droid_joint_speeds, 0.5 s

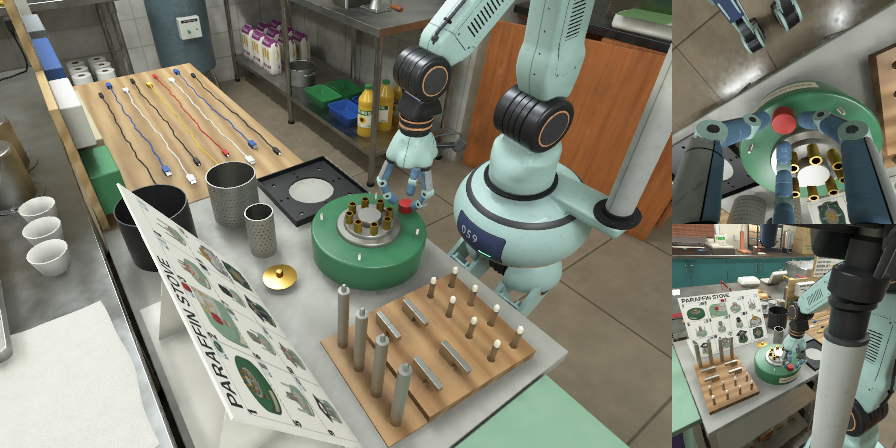R joints 6 -8 135 2 44 -38, 276 -30 108, 0 0 -100, 86 51 0, 35, tips 0 -26 147, 22 13 146, -22 12 146. Torso joints 216. Base. Camera 789 478 627, -43 -64 -64, -83 56 0

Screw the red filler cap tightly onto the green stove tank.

[-0.01, 0.04, 0.02, -0.01, -0.05, -1.99, 0.77, 0.000, 0.004, 0.000, -0.003, -0.002, 0.000, 0.004, -0.002, 0.000, 0.000, 0.000, 0.000, 0.000]
